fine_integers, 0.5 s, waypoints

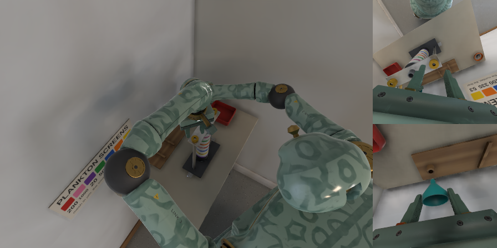R 709 -99 120, 48 22 -85, -42 91 0, 55. L 461 28 342, 1 -1 -100, 28 96 -1, 42. Base. Camera 116 291 1051, 46 -30 -83, -57 -82 -1
70902,-9872,12044,-5604,25293,1621,5520,46098,2807,34246,4432,31003,-128,4177,0,0,0

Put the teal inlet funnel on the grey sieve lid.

65967,-9624,22458,-7757,24846,2244,4960,42063,9344,30507,4422,31020,-125,4177,-1,15,3
